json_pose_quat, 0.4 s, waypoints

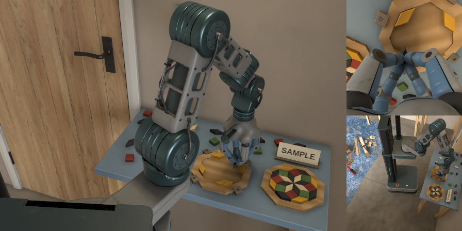R 417 -289 866, 0 0 -100, 98 20 0, 6, tips 0 -12 157, 14 0 157, 0 13 157, -12 0 156. Base. Camera -432 -164 1626, 81 7 -58, 8 -100 -1
{"arm": {"position": [0.417, -0.289, 0.866], "rotation": [0.003, 0.632, 0.775, 0.000], "gripper": 0.006, "thumb": [0.000, -0.012, 0.157], "index": [0.014, 0.000, 0.157], "middle": [0.000, 0.013, 0.157], "ring": [-0.012, 0.000, 0.156]}, "base": [0.000, 0.000, 0.000]}

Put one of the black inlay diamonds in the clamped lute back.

{"arm": {"position": [0.381, -0.288, 0.862], "rotation": [0.002, 0.669, 0.743, -0.001], "gripper": 0.000, "thumb": [0.000, 0.002, 0.149], "index": [-0.007, 0.000, 0.144], "middle": [0.000, -0.007, 0.145], "ring": [0.006, 0.000, 0.145]}}
